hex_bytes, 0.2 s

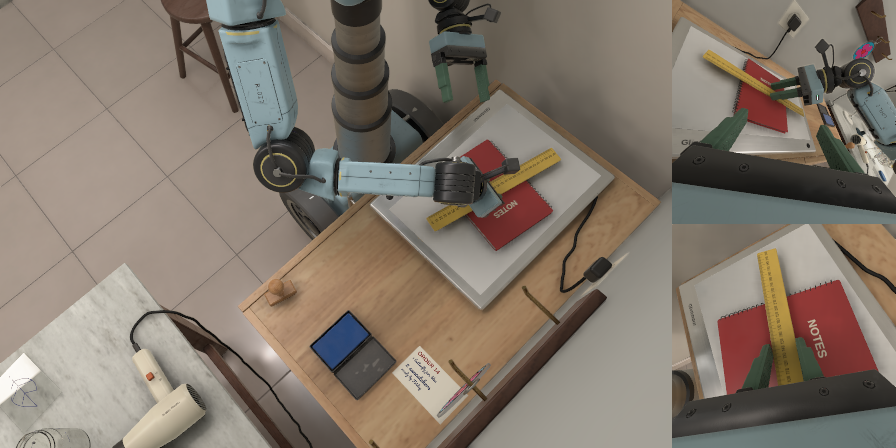R 242 998 463, 48 82 31, 49 4 -87, 33. L 197 913 636, 14 36 -92, -80 -51 -31, 96. Camera 1055, -7 93 37, 100 8 0

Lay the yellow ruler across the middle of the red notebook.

7E47FA8258008008009968008018008008008001FB
